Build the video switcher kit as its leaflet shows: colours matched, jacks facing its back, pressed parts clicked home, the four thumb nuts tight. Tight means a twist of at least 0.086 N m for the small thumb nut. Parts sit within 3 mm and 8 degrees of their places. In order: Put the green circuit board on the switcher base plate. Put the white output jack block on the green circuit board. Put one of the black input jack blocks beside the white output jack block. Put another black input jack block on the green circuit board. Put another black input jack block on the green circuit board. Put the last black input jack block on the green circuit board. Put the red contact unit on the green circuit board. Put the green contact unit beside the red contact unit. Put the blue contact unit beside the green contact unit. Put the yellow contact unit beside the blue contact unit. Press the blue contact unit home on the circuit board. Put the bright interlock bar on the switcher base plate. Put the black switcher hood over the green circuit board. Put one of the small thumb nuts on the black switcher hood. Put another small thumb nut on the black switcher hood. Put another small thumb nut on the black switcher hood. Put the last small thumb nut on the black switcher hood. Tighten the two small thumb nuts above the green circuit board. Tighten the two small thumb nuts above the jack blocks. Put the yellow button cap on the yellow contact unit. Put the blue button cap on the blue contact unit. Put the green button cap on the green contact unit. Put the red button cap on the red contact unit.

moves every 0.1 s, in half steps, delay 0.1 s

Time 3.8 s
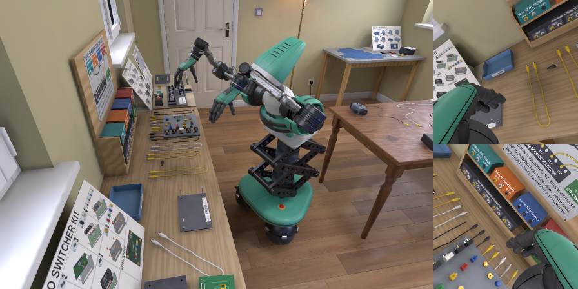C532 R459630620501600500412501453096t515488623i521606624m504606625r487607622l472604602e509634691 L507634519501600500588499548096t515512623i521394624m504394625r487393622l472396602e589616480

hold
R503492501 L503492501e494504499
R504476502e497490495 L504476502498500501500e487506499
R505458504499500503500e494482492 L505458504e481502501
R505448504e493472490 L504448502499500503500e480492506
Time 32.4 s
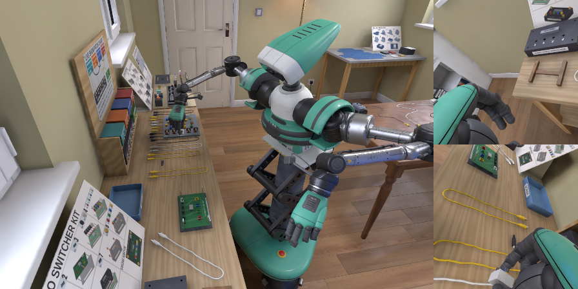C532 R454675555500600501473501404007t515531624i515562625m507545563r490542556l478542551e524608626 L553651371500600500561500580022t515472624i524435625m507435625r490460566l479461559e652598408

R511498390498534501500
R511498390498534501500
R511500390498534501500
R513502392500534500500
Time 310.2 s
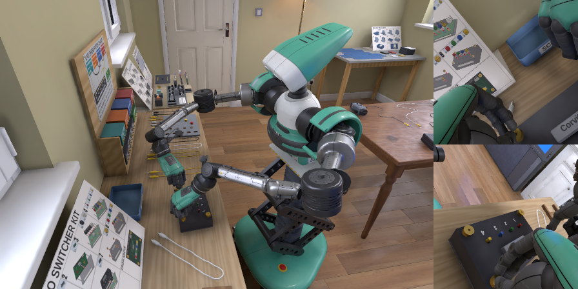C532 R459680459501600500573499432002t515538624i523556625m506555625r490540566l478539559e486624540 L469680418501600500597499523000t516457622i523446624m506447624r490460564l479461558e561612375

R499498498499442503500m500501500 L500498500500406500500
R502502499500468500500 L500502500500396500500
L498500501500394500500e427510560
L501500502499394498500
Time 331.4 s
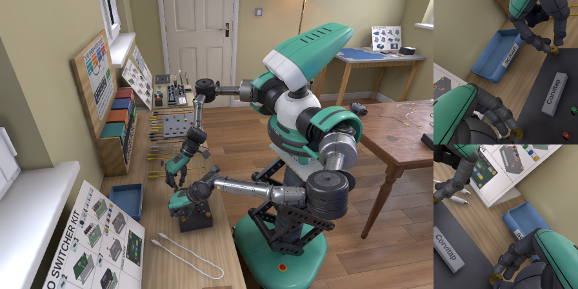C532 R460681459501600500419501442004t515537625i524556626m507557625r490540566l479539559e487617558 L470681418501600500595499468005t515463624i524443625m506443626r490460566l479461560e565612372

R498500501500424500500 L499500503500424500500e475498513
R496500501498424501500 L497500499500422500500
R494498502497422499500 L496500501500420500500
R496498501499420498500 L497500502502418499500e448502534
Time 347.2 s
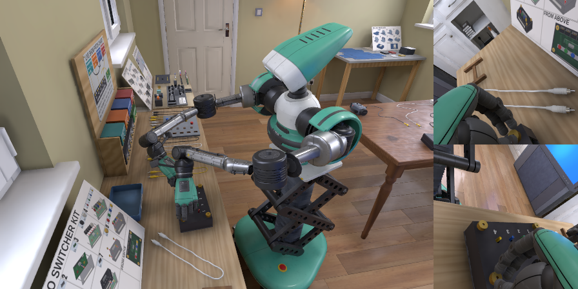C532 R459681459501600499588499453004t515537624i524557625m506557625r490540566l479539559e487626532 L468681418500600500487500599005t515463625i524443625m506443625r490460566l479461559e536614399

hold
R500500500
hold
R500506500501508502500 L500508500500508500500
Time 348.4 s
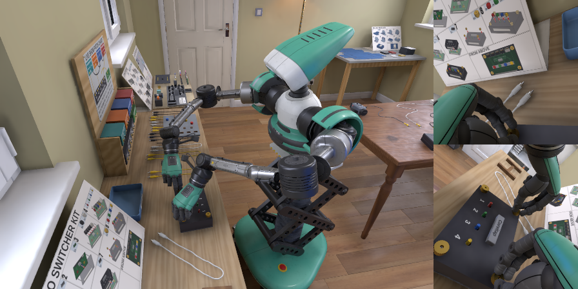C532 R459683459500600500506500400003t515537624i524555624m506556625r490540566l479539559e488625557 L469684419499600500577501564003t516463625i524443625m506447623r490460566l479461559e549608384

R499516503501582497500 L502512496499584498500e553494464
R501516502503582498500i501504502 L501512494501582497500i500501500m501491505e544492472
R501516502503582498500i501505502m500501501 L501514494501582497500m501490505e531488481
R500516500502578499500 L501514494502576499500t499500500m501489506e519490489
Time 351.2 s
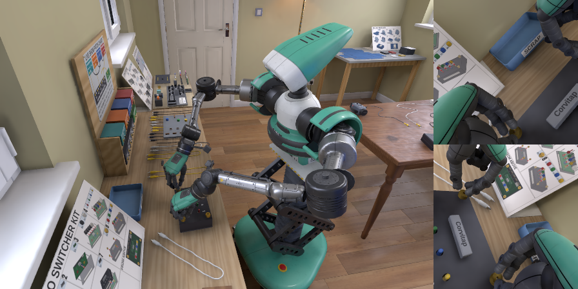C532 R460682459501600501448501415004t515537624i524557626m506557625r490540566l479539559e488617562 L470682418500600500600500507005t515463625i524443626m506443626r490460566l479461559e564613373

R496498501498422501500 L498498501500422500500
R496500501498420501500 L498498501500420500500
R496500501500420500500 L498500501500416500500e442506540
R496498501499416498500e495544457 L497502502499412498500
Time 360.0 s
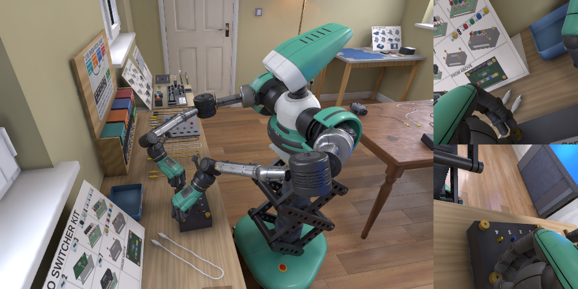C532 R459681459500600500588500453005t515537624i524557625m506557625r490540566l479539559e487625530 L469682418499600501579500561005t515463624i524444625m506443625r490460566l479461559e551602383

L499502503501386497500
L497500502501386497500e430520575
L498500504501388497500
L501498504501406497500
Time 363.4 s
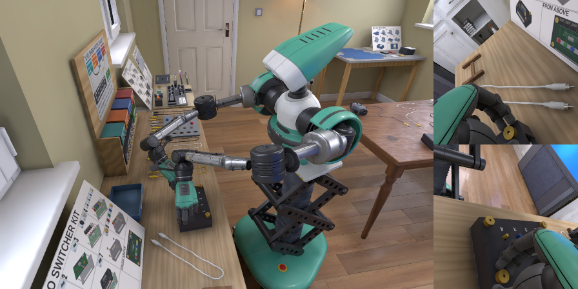C532 R459685459500600500588500453015t515532624i524562626m506562626r490540566l479539559e487627530 L468685419500600500487500599016t515469624i524437625m506438625r490460566l479461559e534611402

Rt500504500i500496500m500499500 Lt500496500i500504500m500506500
Rt500504500i500500499 Lt500501500i500504500m500500499
Rt500506498i499495498m500495498 Lt500498499i500501500m500503499
Rt501514495i498491497m500490496r500500497l500501498 Lt501488497i499504499m499507497r500500499l500500499
Rt502521492i497486496m499486494l501500497 Lt501482494i499506497m499510496r500500497l500500497
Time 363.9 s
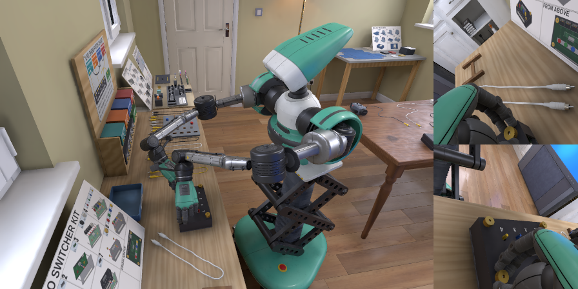C532 R459685459500600500588500453010t515535625i524560626m506561626r490540566l479539559e487627530 L468685419500600500487500599013t515468624i524440626m507440626r490460566l479461559e534611402

R500498500500502500500t502520492r500500497l501501497 Lt501484495l501500497
R500498500500522500500r500500497l501501498 L500500500500520500500t501484495i499507498m500510496r500500497e506486491
R498498501500546500500t503520492m500489495r500500497l500500498 L500500500500546500500r500500497l501499498
R500498500498560501500r500500497l500500498e495500574 L503498501498560501500t501484494l500500498
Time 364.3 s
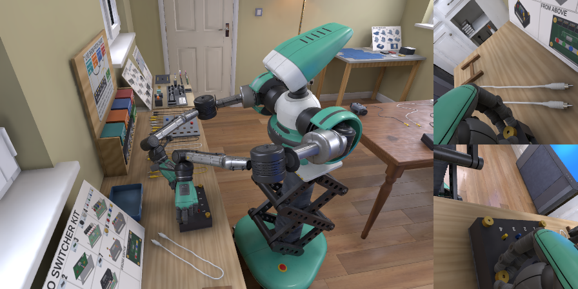C532 R459685459501600501583500444007t514536624i524557626m505559626r490540562l479540556e487628536 L468685419500600500497500600009t516465624i524441625m506441626r491460562l479461556e536609399

R500498500498564501500 L501500502498564501500t501482493i498508497m499511495r500500497l500500498
R498498501497566499500t506520492m500488494r500501497l500501498 L500500500500564500500r499500497l500500498
R497498499499566498500 L500500500500564500500t498482493i498510496l500499498e535484459
R497498499500566500500 L500500500500562500500r500499498l500499498
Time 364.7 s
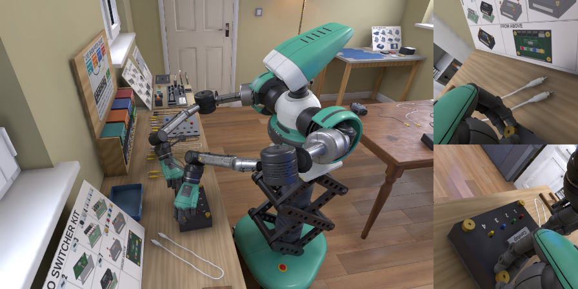C532 R460685460501600500550500413007t512536624i524556626m506560626r490541558l479541553e487628551 L469686419500600500542500591007t519464624i524441625m506443625r490460559l479460554e542605391

R497498499498566501500t508520492i498490496m500487494r499501498l500501498e505480553 L500500500500562500500
R497498499498566501500 L500500500500564500500t496481493i498511496r500499499l500499498
R497496499498566501500 L503500501500564500500t495480492r499499499e543490463
R497498502497564499500i498494497m499485493r500502499 L503500501500564500500l500499499
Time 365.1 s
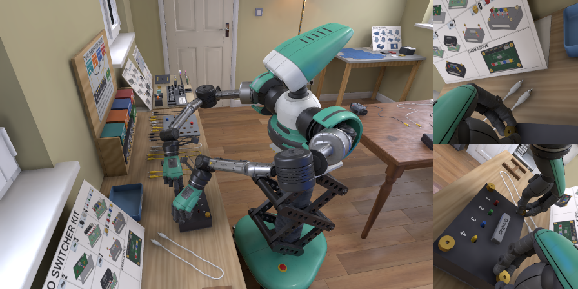C532 R460686459501600501506501400006t514536624i524553624m507561626r490542556l478542551e488623560 L469686419500600500578500562006t521463624i524440625m505444625r490459557l478459551e551604383

R497498502497564499500 L501500502500562500500t492482492i498513495r500499499
R496496501500544500500 L501498502501542502500e526494482
R497496499500520500500 L501498502501518502500t489483493i497515495r500498499
hold
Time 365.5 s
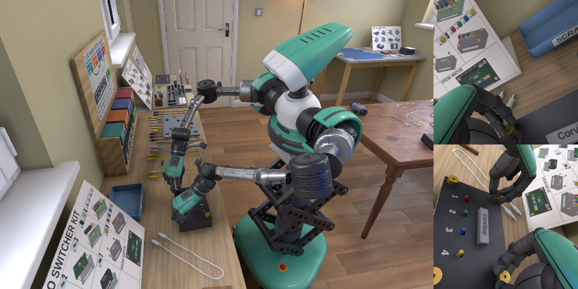C532 R460686460501600500471500404007t513536623i524554624m507562626r490543556l478542551e488621563 L469686418500600500595500532004t523461623i524439626m505445624r490458556l478458551e556603379

Rt509521492 Lt487484493
Rt508518494i498495498m498486494 Lt489486494i498513495m501506497
Rt503507498i499498499m499494498 Lt495494498i500506498m500503499
Rt499500500i500501500m501500500 Lt501500500i501500500m500500499
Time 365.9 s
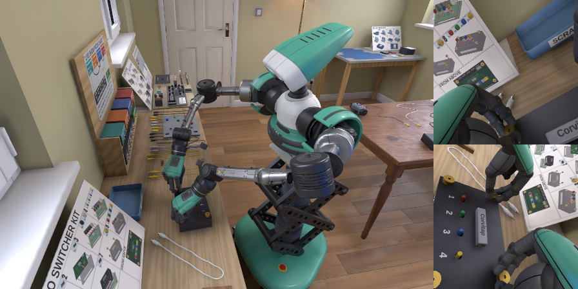C532 R460686459501600500469500405007t513536624i524554624m507562626r490543556l478542551e488620563 L469686418499600500595501530005t522462623i523438626m505445625r490457556l478458551e556602379

Rt499499500m501501500 Lt501501500i500499500m500499500
Rt500499500i500502500m501502500 Lt500502500i499498500m500498500
R498498501t501498500i500502500m500502500 Lt499502500i499498500m500498500
Rt501496500i500505500m500504500 Lt499505500i499496500m500495500r500501501
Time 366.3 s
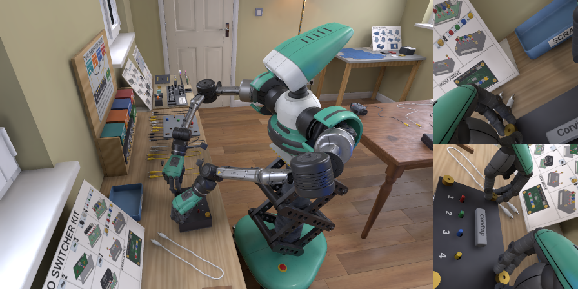C532 R460685459501600500469500405012t512533624i525557625m507564627r490543556l478542551e488620562 L469686418499600500595501530009t523464623i524436626m505443625r490457556l478458551e556602379

Rt502494500i500509500m499504499r500499502l500500503 Lt496507500i500495499m501490500r500502503l500501501
Ri499510500m499502499r500498506l500499504 Lt494507501i500497500m501489501r500504504l501502505
Rr500498504l501498506 Lt494505501i500501500m502491501r500502506l500502504
Rt501499500i499502500r500498506l501499503 Lm501498500l501501506
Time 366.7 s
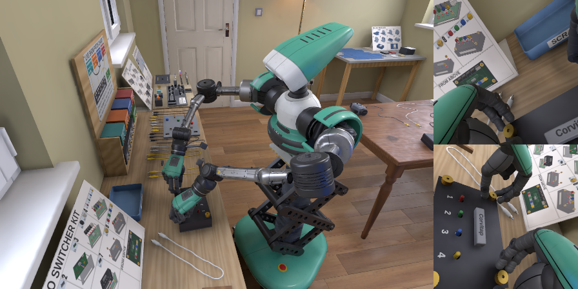C532 R459685460501600500469500405024t514528624i524566625m507567626r490542559l478541554e488620563 L469686419499600500595501530024t519471624i524431626m505433625r490460559l478460554e556602379

R502494499r500499505 L501494497t498501500m501502500r500501503
R501488502m500499499r500499505l500500502 L500488500m500503500r500500502l501500504
R501482502500492500500r500500502 L500482500500492500500r500500502l500500502
R503480501500478500500i500499501m500499500r500500501 L502480499500480500500
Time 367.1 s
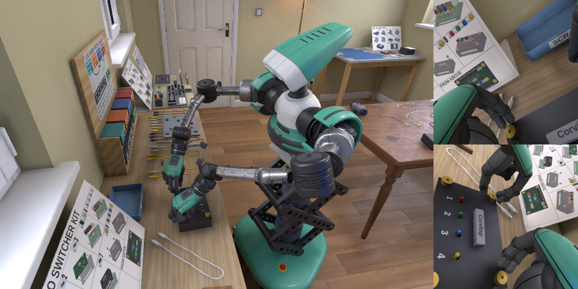C532 R459684460501600500469500405025t515527624i523567625m506567625r490540565l478540557e489620563 L469684419499600500595501531024t516472624i523434626m506433625r490461564l479461559e556602379

R502484499500456500500 L500484500502456499500r500500502
R498494501501436502500l500499501 L498494501502434499500t499500500e456496535
R496500501500422500500 L497500502499420498500
R497500499500414500500 L498500501499414498500
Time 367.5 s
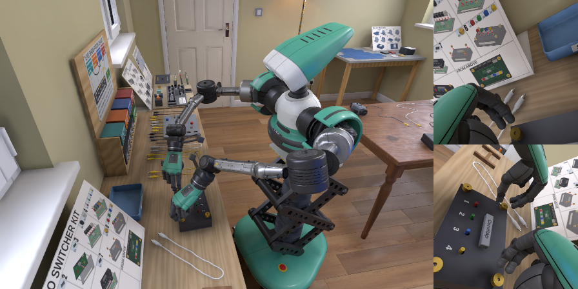C532 R460681460500600500498500400024t515527624i523566626m506566625r490540566l478540559e488621561 L469682419500600501582500557024t516472624i523434626m506434625r490460566l479461559e552601382

R499500498500410500500l501500501e490516429 L499500503500410500500r500499500e444514556
R499500498500410500500 L498500501500410500500
R499500498501410502500 L497498502499410498500
R499500498501412502500 L498500501501410497500e456528560
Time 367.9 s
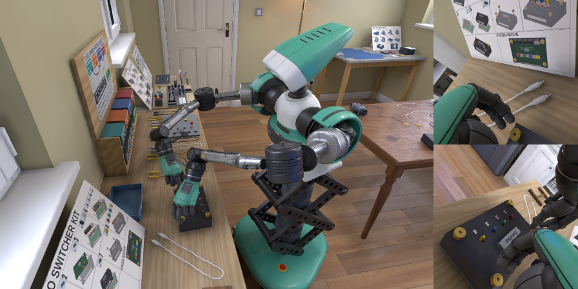C532 R459681460501600500564499424024t515527624i523566626m506566625r490540566l479539560e486626542 L468681419499600500524500597024t515472624i523434626m506434625r490460566l479461559e538606396

R500500500500434500500 L499500503500434500500
R500498500500468500500 L501498502500470500500
hold
L500498500
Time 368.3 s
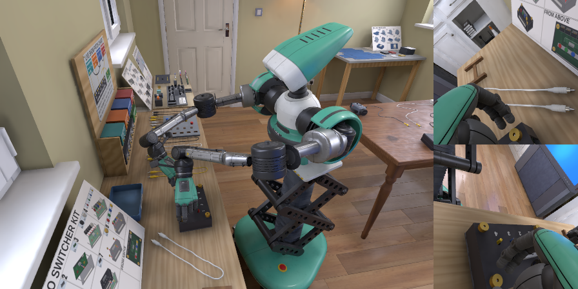C532 R459681459501600499588498453024t515527624i523566626m506566625r490540566l479539560e487625531 L468681419500600500486500599024t515472624i523434626m506434625r490460566l479461559e534608402

hold
R500500500501500502500
hold
R500502500 L501500502
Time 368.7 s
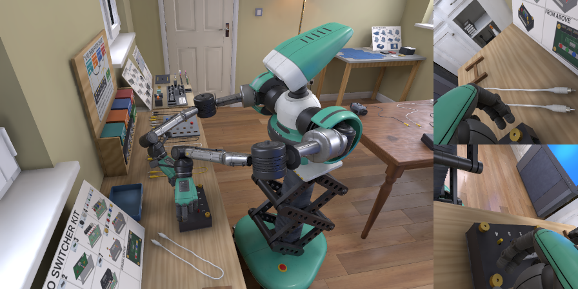C532 R459681459501600500588499453024t515527624i523566626m506566625r490540566l479539560e487625531 L468681419500600500487500599024t515472624i523434626m506434625r490460566l479461559e534608402

R498508501 L499508503
R497516502 L497514502
R497520502 L497518499
R498518501 L500516500
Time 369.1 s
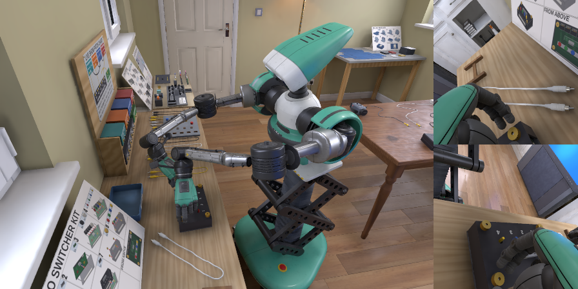C532 R459683460501600500588499453024t515527624i523566626m506566625r490540566l479539560e487627530 L468683419500600500487500599024t515472624i523434626m506434625r490460566l479461559e534610403

hold
hold
L500498500
hold
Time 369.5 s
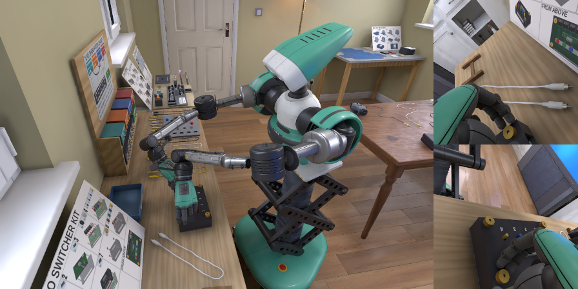C532 R459685460501600500588499453024t515527624i523566626m506566625r490540566l479539560e487627530 L468685419500600500487500599024t515472624i523434626m506434625r490460566l479461559e534610403

Rt500502501i500496500m500496500 L500500500t500497500i500504500m500504500
Rt500504501i500494500m500495500 Lt500495500i500506500m500505500
R502500499t500505500i500494500m500494500 Li500506500m500505500
Rt500507500i500494500m500499500 Lt500496500i500506500m500501500
Rt500506499i500499499m500500499 Lt500496500i500506499
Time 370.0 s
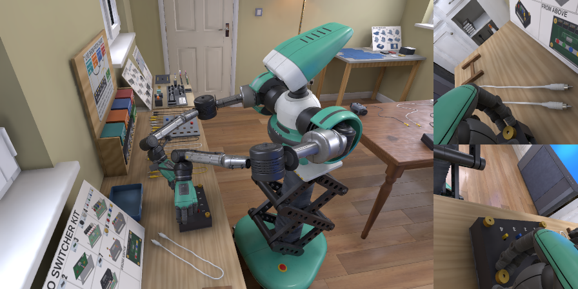C532 R459685459501600500588499453015t515531625i524561626m506562626r490540566l479539560e487627530 L468685419500600500487500599015t515468624i524439626m506437626r490460566l479461559e534610403

Rt500505499 Lt500496500i500503499
Rt500505499i499495499m500496499 Lt500496500i500501499
Rt501512496i499489497m499491497r500500498l500500498 Lt500496499i499504499m500504499
Rt502520492i498485495m499487495r500500497 Lt501488496i498509498m500508497r500500497l500500498
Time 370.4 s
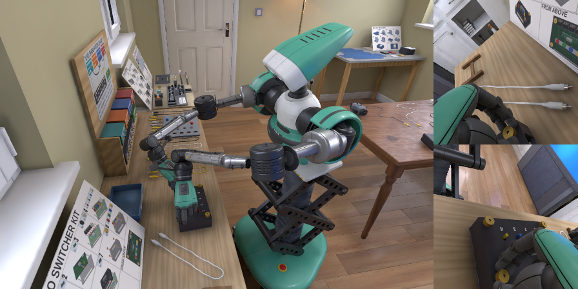C532 R459685459501600500588499453011t515535624i524560626m507562625r490540566l479539560e487627530 L468685419500600500487500599011t515465625i524441626m506437626r490460566l479461559e534610403

Rt502522491l501500497 Lt502486494i498511497m500510496l501500497
R498498501500506500500r500500497 L500500500500504500500m499508496r500500497
R500498500500528500500m500488495r500500497l501501497e493496536 L501500502500528500500t502485495m499509497r500500497l501499498
R500498500500552500500i497489496 L501498502500552500500i498510496r500500497l500500498e520476469
